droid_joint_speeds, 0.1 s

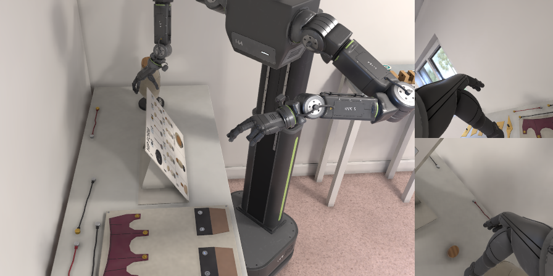R joints 26 96 -104 108 -30 -33 146, 203 -519 174, -7 3 -100, 86 -51 -8, 81, tips 12 -11 103, 17 86 105, 4 89 105, -11 90 102, -23 88 86. L joints -20 66 11 133 39 -27 41, 470 260 463, 50 -35 -79, -81 14 -57, 81, tips 13 10 103, 20 -89 104, 5 -89 105, -8 -33 56, -18 -33 50. Torso joints 923. Base. Camera 1168 784 1124, -58 -54 -60, -70 71 4

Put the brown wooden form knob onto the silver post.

[-0.22, -0.67, -0.08, -0.60, -0.10, -0.40, 0.53, 0.00, 0.000, 0.000, 0.000, 0.000, 0.000, 0.000, 0.000, 0.000, 0.000, 0.000, 0.000, 0.000, 0.000, 0.000, 0.000, -0.02, -0.01, 0.02, 0.01, 0.00, 0.00, 0.00, 0.00, 0.000, 0.000, 0.000, 0.000, 0.000, 0.000, 0.000, 0.000, 0.000, 0.000, 0.000, 0.000, 0.000, 0.000, 0.000, 0.000, 0.000, 0.000, 0.00]
